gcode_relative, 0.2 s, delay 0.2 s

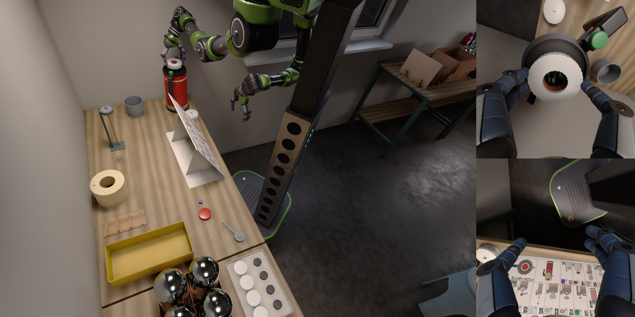R 224 -45 169, 0 0 -100, -94 33 0, 92, tips 0 -55 146, 12 54 147, -12 54 147. L 676 -55 306, 0 0 -100, 36 93 0, 76, tips 0 47 145, 12 -46 146, -12 -46 146. Base. Camera -265 960 1041, 27 -61 -74, -85 -51 11

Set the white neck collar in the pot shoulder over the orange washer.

T1 G91 G1 X0.0 Y0.0 Z0.0 A0.0 B0.0 C0.0 S91.9
T2 G91 G1 X0.2 Y-1.0 Z-2.1 A0.0 B0.1 C-20.5 S61.4
